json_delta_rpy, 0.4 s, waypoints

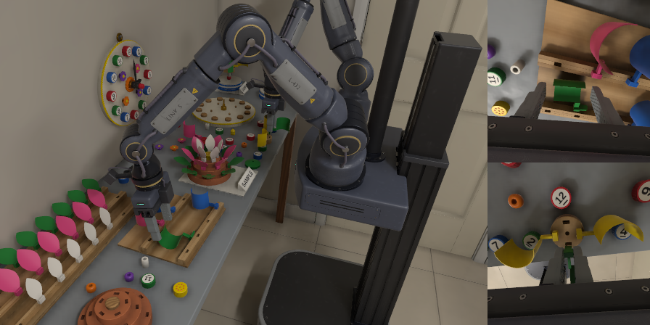R 314 -161 61, 0 0 -100, -3 -100 0, 13. L 429 441 58, -15 -3 -99, 12 -99 1, 62. Base. Camera 52 1056 680, 24 -81 -53, -95 -31 4

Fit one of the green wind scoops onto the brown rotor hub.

{"right": {"position": {"x": -1.3, "y": 0.9, "z": -13.8}, "rotation": {"roll": 0.2, "pitch": 0.5, "yaw": 0.0}, "grip": 0.00}, "left": {"position": {"x": -0.1, "y": 0.1, "z": -0.1}}, "base": {"forward": -0.1, "left": 0.1, "turn_left": 0.0}}
